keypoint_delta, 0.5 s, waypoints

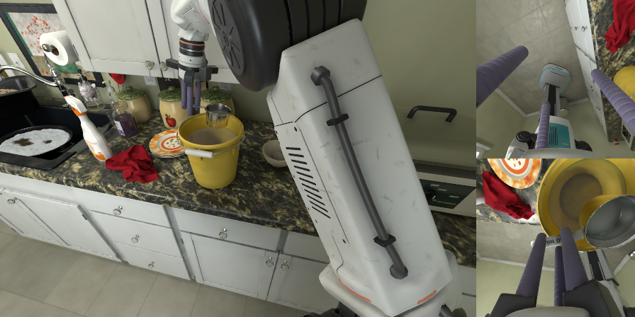R -146 279 582, -17 99 -1, 81 15 57, 29. L -546 205 319, 0 100 0, 39 0 92, 116. Camera 571, 0 64 77, 100 0 0

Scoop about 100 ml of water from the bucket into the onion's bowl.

R493502501544508515497497482 L501500500499501500496500501
